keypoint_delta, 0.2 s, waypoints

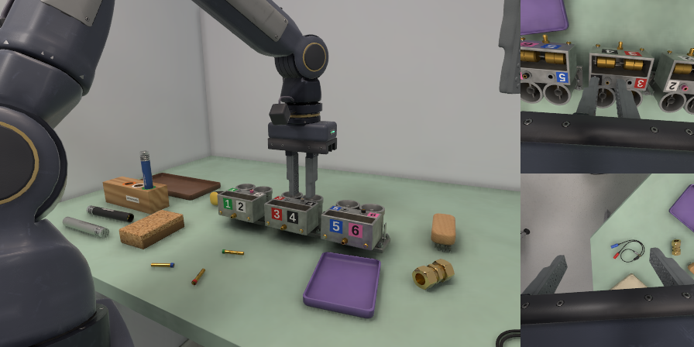R 185 6 178, 0 100 0, -27 0 96, 110. L 67 200 598, 0 100 0, -83 0 55, 22. Camera 294, -1 27 96, 100 4 0

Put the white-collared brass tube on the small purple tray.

R500500500 L500503501
